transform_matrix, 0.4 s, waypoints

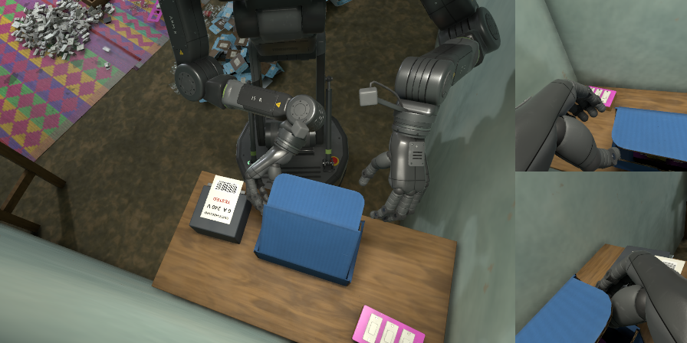R 523 -24 137, 82 7 -56, 8 -100 -1, 0, tips 16 39 124, 21 54 126, 4 52 125, -12 49 121, -28 48 110. L 532 184 230, 18 -42 -89, -96 -26 -8, 54, tips 15 -12 125, 21 -81 125, 4 -81 125, -13 -82 121, -28 -83 109. Base. Camera 763 60 865, -41 -13 -90, -4 99 -13
right matrix: 0.560 0.085 0.824 0.523 0.042 -0.996 0.073 -0.024 0.827 -0.006 -0.561 0.137; gripper: 0.000; thumb: 0.016 0.039 0.124; index: 0.021 0.054 0.126; middle: 0.004 0.052 0.125; ring: -0.012 0.049 0.121; little: -0.028 0.048 0.110
left matrix: 0.197 -0.964 0.181 0.532 -0.872 -0.256 -0.418 0.184 0.449 -0.075 -0.890 0.230; gripper: 0.054; thumb: 0.015 -0.012 0.125; index: 0.021 -0.081 0.125; middle: 0.004 -0.081 0.125; ring: -0.013 -0.082 0.121; little: -0.028 -0.083 0.109
base: 0.000 0.000 0.000

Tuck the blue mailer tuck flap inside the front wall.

right matrix: 0.566 0.090 0.820 0.523 0.047 -0.996 0.078 -0.023 0.823 -0.006 -0.568 0.134; thumb: 0.015 0.049 0.121; index: 0.020 0.043 0.121; middle: 0.004 0.051 0.124
left matrix: -0.121 -0.991 -0.047 0.534 -0.981 0.127 -0.145 0.090 0.150 0.029 -0.988 0.237; gripper: 0.053; little: -0.028 -0.084 0.109
